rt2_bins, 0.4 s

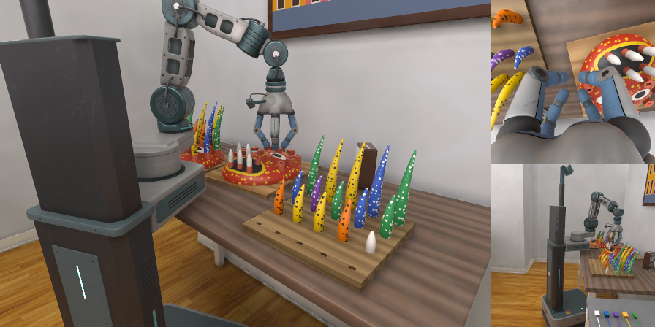R 302 -274 968, 1 0 -100, 98 21 1, 30, tips 0 -24 157, 25 0 158, 0 25 157, -25 0 157. Base. Camera -567 -506 1203, 88 34 -32, 35 -94 -3

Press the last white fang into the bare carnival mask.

0 79 67 125 129 129 124 206 128 128 128 128 128 128 128 128 128 128 128 128 128 128 128
